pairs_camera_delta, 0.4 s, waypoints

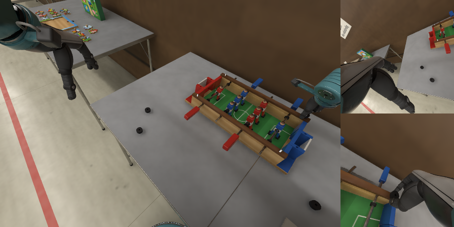R 522 4 588, -1 63 78, 90 -34 28, 9, tips 15 31 124, 16 65 125, 7 45 63. L -214 -87 376, 0 65 76, -8 76 -65, 96, tips 15 12 123, 21 -106 124, 4 -106 125. Base. Camera 555, 0 -63 -77

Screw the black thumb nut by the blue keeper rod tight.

R: position x=+0 y=+1 z=-1 rotation rx=-0.4 ry=+21.6 rz=+26.5 grip=-9 thumb thumb_x=+1 thumb_y=+12 thumb_z=-4 index index_x=+2 index_y=-14 index_z=-4 middle middle_x=+0 middle_y=+1 middle_z=-1 | L: position x=+0 y=+0 z=+0 | base forward=+0 left=+0 turn_left=+0.0
